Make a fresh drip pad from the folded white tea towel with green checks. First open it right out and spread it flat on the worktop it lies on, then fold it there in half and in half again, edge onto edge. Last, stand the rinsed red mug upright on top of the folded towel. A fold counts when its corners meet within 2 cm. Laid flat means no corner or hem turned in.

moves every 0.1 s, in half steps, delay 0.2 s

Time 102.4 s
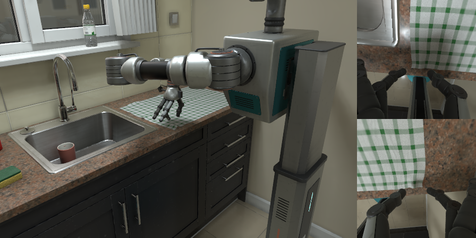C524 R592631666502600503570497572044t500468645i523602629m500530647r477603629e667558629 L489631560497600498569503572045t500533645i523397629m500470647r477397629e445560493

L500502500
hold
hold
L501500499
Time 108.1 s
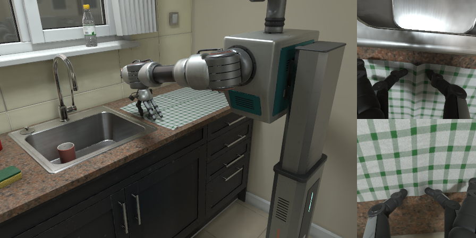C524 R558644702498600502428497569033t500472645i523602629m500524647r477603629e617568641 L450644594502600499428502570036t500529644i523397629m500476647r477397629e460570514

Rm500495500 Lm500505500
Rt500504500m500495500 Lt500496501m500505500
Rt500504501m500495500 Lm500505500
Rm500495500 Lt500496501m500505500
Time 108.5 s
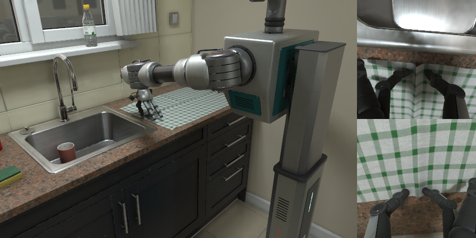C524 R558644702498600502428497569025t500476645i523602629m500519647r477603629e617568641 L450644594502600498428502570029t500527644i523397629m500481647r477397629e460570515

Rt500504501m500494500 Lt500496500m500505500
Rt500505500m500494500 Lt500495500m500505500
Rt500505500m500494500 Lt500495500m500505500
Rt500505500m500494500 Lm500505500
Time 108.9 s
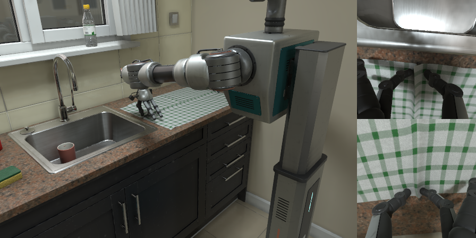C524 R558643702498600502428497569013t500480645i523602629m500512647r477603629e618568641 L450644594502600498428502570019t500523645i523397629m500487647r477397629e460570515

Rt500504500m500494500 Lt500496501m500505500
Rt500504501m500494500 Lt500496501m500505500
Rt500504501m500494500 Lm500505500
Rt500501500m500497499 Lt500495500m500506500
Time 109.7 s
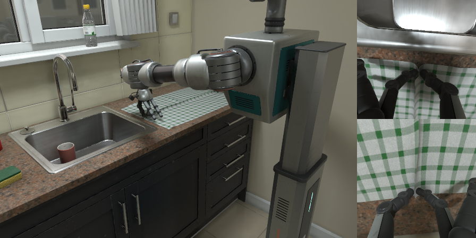C524 R558643702497600503428496569002t500486645i523601630m500506648r477602629e618568641 L451644594502600498428503570003t500517645i523397629m500497647r477397629e460570515

Ri500494505r500494505 Lt500489496m500515492r500506505
Ri500493505r500493505 Li500506505r500506505
Ri500493504 Li500506505r500506505
Ri500493504r500496503 Li500506505r500506505
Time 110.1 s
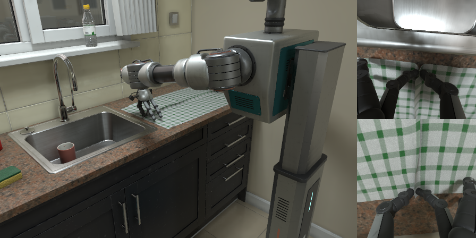C524 R558644702497600503428496569001t500486645i523594636m500505647r477595636e618568641 L450644594502600498428503570000t500516644i523403633m500498646r477402633e460570515

Ri500493504r500495503 Li500507505r500507505
Ri500493504 Lr500507504
Ri500493504r500498501 L500508500r500504502
R500500503i500493503r500498501 L500498500i500502501r500504502
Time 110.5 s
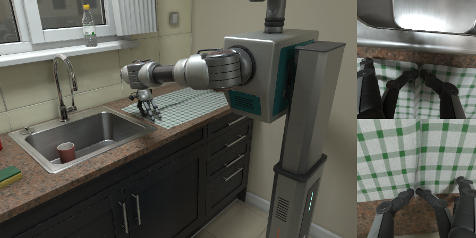C524 R558644702497600503428496569001t500486645i523585641m500505647r477587641e618568641 L450644594502600498428503570000t500516644i523410639m500498646r477410639e460570515

R500486503r500498501 L499484501i500502501r500506503
R499464501r500497501 L497464503500500500500i500503501r500507503
R497444503503500503500r500497501 L497444500503500503500i500503502r500506503
R493420507507500507500r500497501e521462504 L493420502507500507500i500504502r500505502
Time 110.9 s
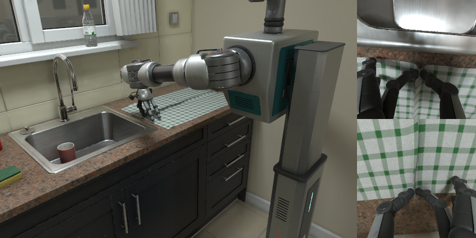C524 R558640703497600502428496569000t500487644i523577645m500504647r477584643e619566641 L450640595502600498428503570000t500516644i523414641m500498646r477418643e459568514

R489410512510500510500r500496502 L490412507510500510500i500504502
R492442509507500507500r500496502 L492442506507500507500i500502501
R497482506 L497482503i500502501
Li500502501
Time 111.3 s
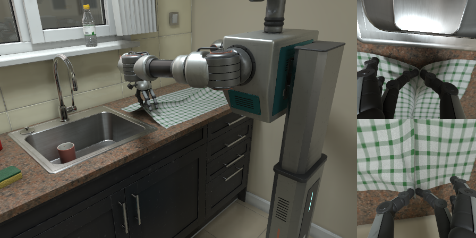C524 R556625705492599508428489569000t500487644i523577645m500504647r477580644e623559642 L449625595497600503428495570000t500516644i523418643m500498646r477422645e455559511

hold
L500500500
Li500502500
R503500497 L501498499
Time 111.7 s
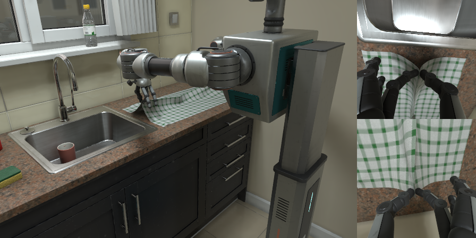C524 R556624705492599508428488569000t500487644i523577645m500504647r477578645e623559642 L448624596497600503428495570000t500516644i523419644m500498646r477422645e455559511

Li500502501
L500500500
hold
hold
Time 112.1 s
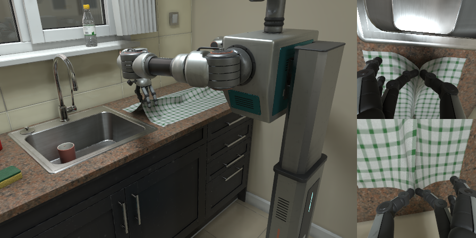C524 R556624705492599508428488569000t500487644i523577645m500504647r477578645e624559642 L448624595497600503428495570000t500516644i523421645m500498646r477422645e455559511

hold
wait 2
R494456509506500506500 L493456504506500506500
R486412517512500511500 L486412509512500511500
R486392517512500514500 L485394510513500513500
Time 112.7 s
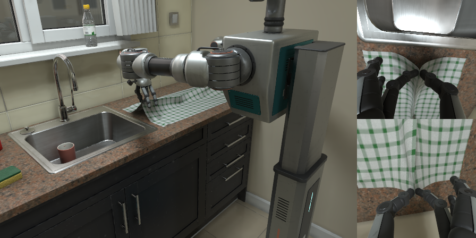C524 R555621706490599510429486569000t500487644i523577645m500504647r477578645e625558642 L448621596495600505428493569000t500516644i523422645m500498646r477422645e454557510

R486394517512500514500 L485396510512500514500
R478400523513500513500e499460499 L479398519512500514500
R474406527513500513500 L474404525512500511500
R475416526512500511500 L475418523512500511500
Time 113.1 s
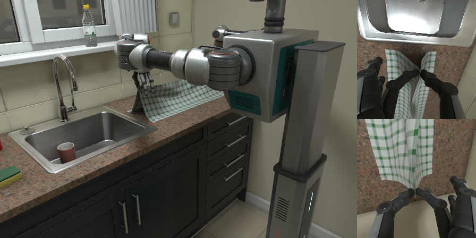C524 R552600709481597518431474567000t500487644i523577645m500504647r477578645e626550642 L444600598486598513430481568000t500516644i523422645m500498646r477422645e453545508

R483436517510500510500 L483438517510498510500
R508488491 L507488493507500507500
R533538468503500503500 L532538467
R549566452500500500500 L549566452500500500500
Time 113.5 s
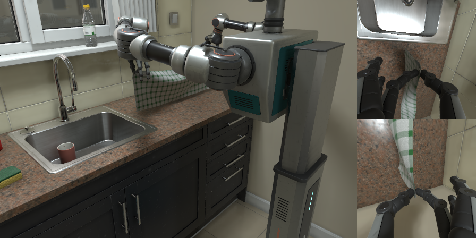C524 R548584714474593525433464565000t500487644i523577645m500504647r477578645e627547642 L440584603479595521431470566000t500516644i523422645m500498646r477423645e453538507

R556574448 L556572448497500497500
R556576445496500499500 L556576445496500496500
R556576445494500497500e573514479 L556576445496500496500e481522468
R556576445 L554574444496500496500e485522475
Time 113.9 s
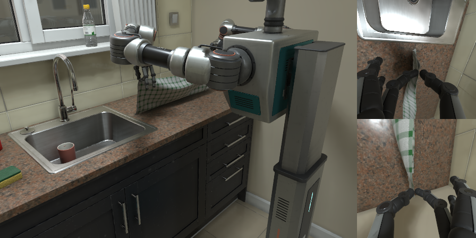C524 R559599704474593526433464565000t500487644i523577645m500504647r477578645e645554639 L451598592478595521431470566000t500516644i523422645m500498646r477423645e447545498

R556574445497498497500 L554574444496500496500e487530476
R556574445496498496500 L556574445496500496500
R557574447494500497500 L556572445496500496500
R556574445494500497500 L556574445496500496500
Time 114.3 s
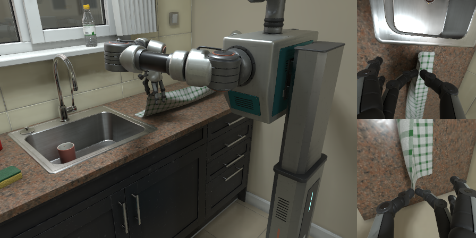C524 R572617690477594523432467565000t500487644i523577645m500504647r477578645e660557633 L465617579481596518431473567000t500516644i523422645m500498646r477423645e444551492

R556574445496500496500 L554574447496500496500
R557568444496500496500 L557570444494500494500
R557562444493500493500 L557562444493500493500
R550548451491500492500 L550546451491500492500
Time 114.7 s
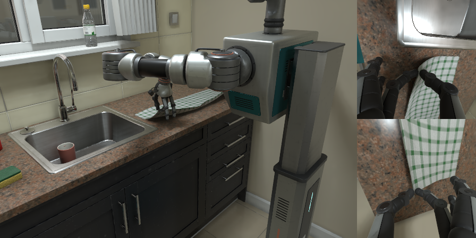C524 R583631680479595521431470566000t500487644i523577645m500504647r477578645e671558627 L476631568483597516430477567000t500516644i523422645m500498646r477423645e443559489

R539532463493500493500 L538532461491500492500
R528522474494500494500 L526522473494500494500
R518516481496500496500 L518514481496500496500
L510508490
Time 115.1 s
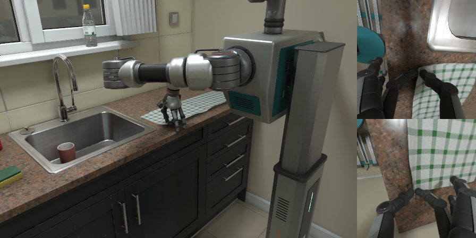C524 R594641670484597516430477567000t500487644i523577645m500504647r477578645e676558623 L486641558488599511429484568000t500516644i523422645m500498646r477423645e443564488

R503500497
hold
hold
hold
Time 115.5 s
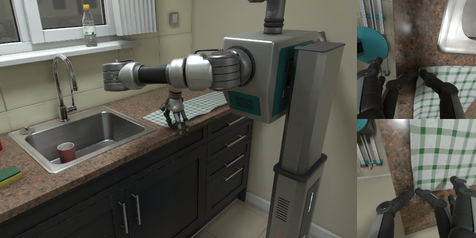C524 R596642668485598515430479568000t500487644i523577645m500504647r477578645e677557623 L488642556490599510429486569000t500516644i523422645m500498646r477423645e443565488

hold
R500502503 L499500501
R499502504 L500500503
hold
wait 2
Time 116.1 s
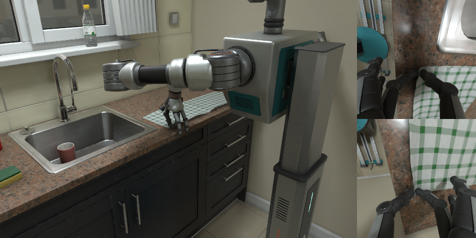C524 R595642669485598515430479568000t500487644i523577645m500504647r477578645e677558623 L488642557490599510429486569000t500516644i523422645m500498646r477423645e443565488

R503500497t500509497i500503499m500485492r500502499 L503500497t500491497i500498499m500512493r500497499
R506500494t500502498i500512494m500497496r500512494 L506500494t500497499i500488493m500500497r500489495
R507500493t500494500i500515492m500511499r500519488 L507502493t500504500i500484491m500487500r500480488
R507498493t500491501i500518489m500516500r500518488 L506500494t500507501i500480487m500483501r500482488
R506496494t500490501i500515489m500517500r500514489 L504496496t500508501i500486490m500483501r500487491
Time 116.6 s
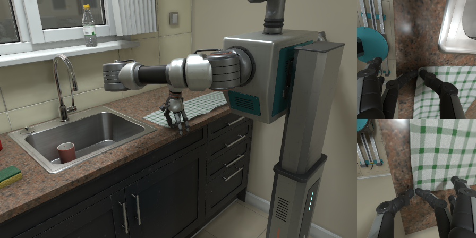C524 R596642668485598515430479568001t500487644i523584642m500505646r477585642e678557622 L488642556490599510429486569001t500515644i523416642m500496645r477416642e443565488

R503492497t500494501i500510492m500509501 L503490497t500505501i500491492m500491501r500492493
R501480499m500503500r500505496 L501480499
R500464500t500497500m500503500 L500466500t500503500m500498500
R497438497500498500500t500492500m500508500 L499446501500502500500t500508500m500493500r500498499e497462500
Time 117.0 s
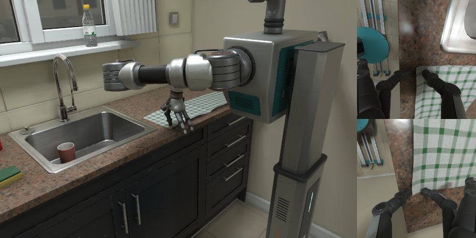C524 R597641667485598515430479568025t500478645i523601631m500521646r477601630e679557621 L489641555490599510429486569024t500522645i523399631m500480647r477399631e443564488

R490422490500496500500t500487500i500501499m500513500 L494436503500504500500t500513500m500487500r500499500
R466440472500486497500t500483500m500516500 L483450512497514500500t500517500m500483500
R441468454501476496500t500486500m500513500 L471472525496524499500t500514500m500486500
R423486445504468496500 L461486535494528497500
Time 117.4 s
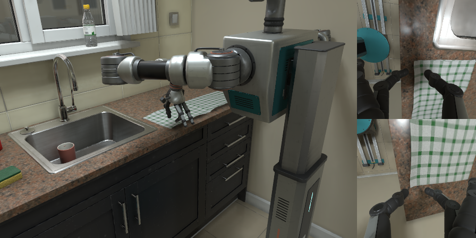C524 R595627665484598515428479566042t500470645i523602629m500530647r477603629e680554621 L488629556490599510431486571042t500530645i523398629m500471647r477397629e442556487

R417496439504466496500 L457496536494532497500
R417498436504464496500e446508539 L458498537496534499500
R418498435504464496500e438510538 L460496536496532499500
R418496435504466496500e433514538 L458494535496532501500
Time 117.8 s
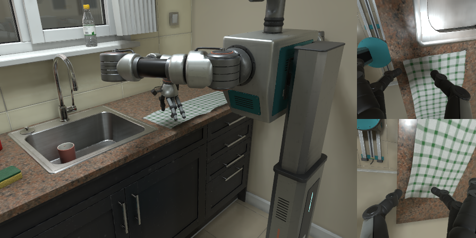C524 R579624652485598514413480546063t500459645i523603629m500540647r477603629e670557628 L480626563494600507448490585063t500541645i523398629m500460647r477397629e442556488

R418500435501466496500e426514537 L457496536496534501500t500501500
R415498438503464497500e420514534 L458496537496534499500
R417498436504464496500e413510533 L460496536496532499500
R418498435504466496500 L458496535496532499500
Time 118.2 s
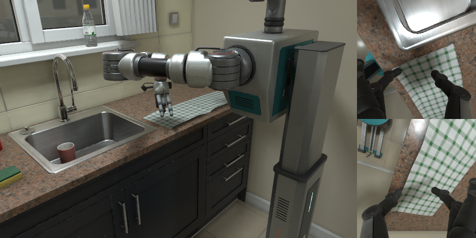C524 R561623638484598513404482520064t500459645i523603629m500540647r477603629e653560636 L471625571496600505472494596064t500542645i523398629m500460647r477397629e444555492

R418498435504466496500 L458494535497534500500
R417498436503464497500 L460494536497534500500
R417498436503464497500 L460496536496532499500
R417498436504466496500e391500506 L460496536494532500500
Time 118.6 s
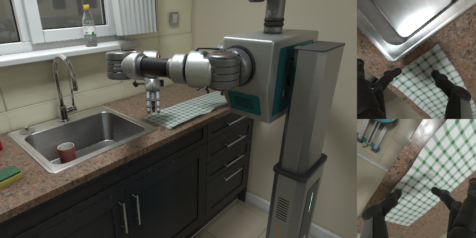C524 R543623623484598512401485493064t500458645i523603629m500540647r477603629e631562641 L462624578498600502496498600064t500542645i523398629m500460647r477397629e446556497

R417498436504466496500e394496500 L460496536496532501500
R417498436504464496500e395496493 L457496536497534500500
R424498438503466497500 L460496533497532500500
R454498461501480499500 L478498520499518501500
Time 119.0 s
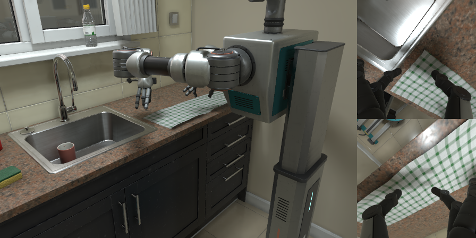C524 R524623609485598511406489467064t500458645i523603629m500540647r477603629e607562640 L452623586499600498521502598064t500542645i523398629m500460647r477398629e451556506

R486498489
L501498501
hold
R500500500 L500500500500500500500
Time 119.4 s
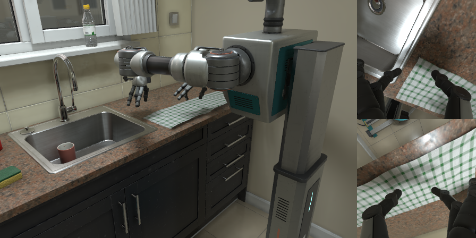C524 R516622602485598510411491455064t500458645i523603629m500540647r477603629e599562639 L448623590499600497532503595064t500542645i523398629m500460647r477398629e453556509

hold
hold
R499502499
hold
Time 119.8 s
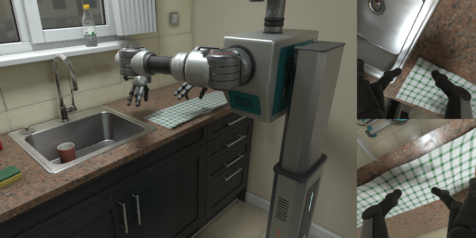C524 R516622602485598510411491455064t500458645i523603629m500540647r477603629e600562639 L448623590499600497532503595064t500542645i523398629m500460647r477398629e453556509

R500500500
hold
hold
B500500496
B500500485
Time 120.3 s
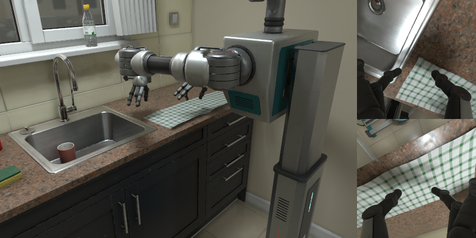C524 R516623602485598510411491455064t500458645i523603629m500540647r477603629e599562639 L448623590499600497532503595064t500542645i523398629m500460647r477398629e453556509

B500500470
B500500455
B500500443
B500500435
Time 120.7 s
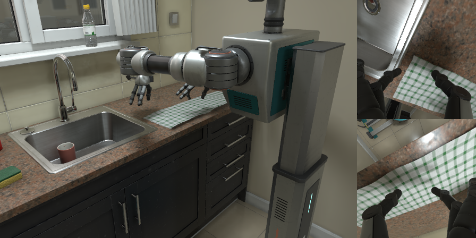C524 R523622606485598511408491461064t500458645i523603629m500540647r477603629e612562638 L454623598499600497538503592064t500542645i523398629m500460647r477398629e455556520

B500500431
B500500432
B500500436
B500500444
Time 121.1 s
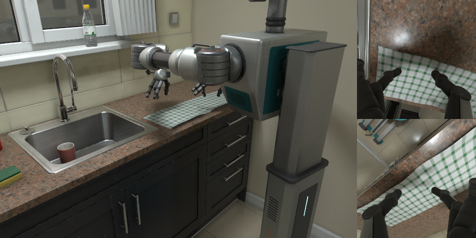C524 R551623618488598514402491483064t500458645i523603629m500540647r477603629e642562629 L483623625498600497558504581064t500542645i523398629m500460647r477398629e465556547

B500500455
B500500469
B500500485
hold
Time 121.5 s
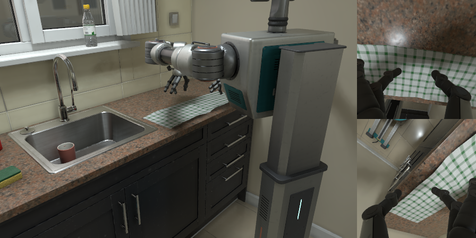C524 R569623622490598516401490496064t500458645i523603629m500540647r477603629e661562620 L502623638498600497568504573064t500542645i523398629m500460647r477398629e474556564

hold
hold
hold
hold
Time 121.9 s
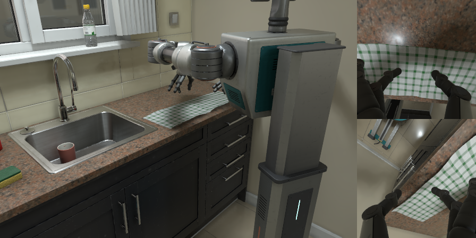C524 R570623622490598516400491497064t500458645i523603629m500540647r477603629e661562620 L503623639498600498569503572064t500542645i523398629m500460647r477398629e474556564

R480508498503484500500 L503508508
R459518496506468500500 L505518515
R450522497506464500500 L506522517
R450522497506464500500 L506522517
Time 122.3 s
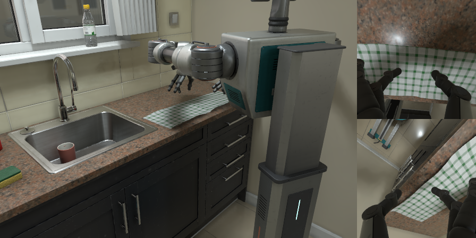C524 R567624621489598516401491489064t500458645i523603629m500540647r477603629e658563621 L504624640498600497569503572064t500542645i523398629m500460647r477398629e477557565

R452520495506464500500 L507520518
R453518497506464500500 L507520518
R452520498506462500500 L506520517
R450522497506462500500 L505520518
